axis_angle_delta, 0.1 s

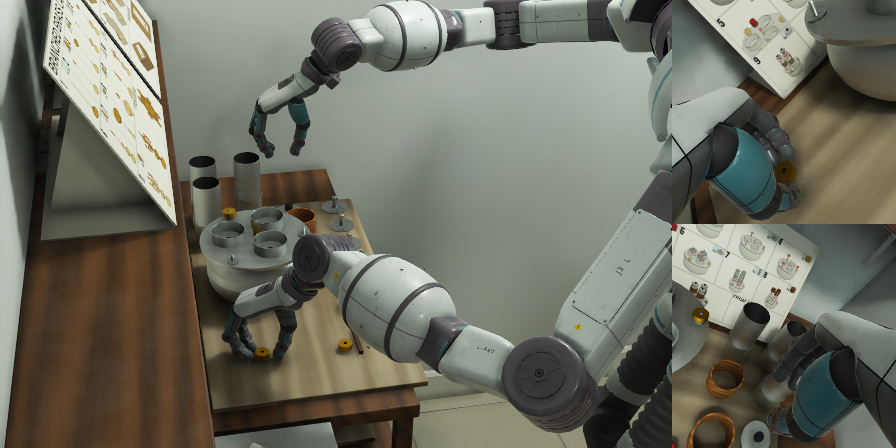R 782 -269 205, -1 0 -100, 100 6 -1, 32, tips 21 31 153, 34 84 155, 9 84 154. L 744 190 32, 0 0 -100, -100 3 0, 32, tips 22 -31 153, 34 -84 155, 9 -85 154. Base. Camera 452 1608 1174, 10 -85 -52, -99 -12 1

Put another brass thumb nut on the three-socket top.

right position: 0.0 0.0 0.0; thumb: 0.0 0.0 0.0; index: 0.0 0.0 0.0; middle: 0.0 0.0 0.0
left position: 0.0 0.0 -0.1; gripper: 2.8; thumb: 0.0 -0.3 0.0; index: 0.0 0.4 0.0; middle: 0.0 0.3 0.0
base: 0.0 0.0 0.0
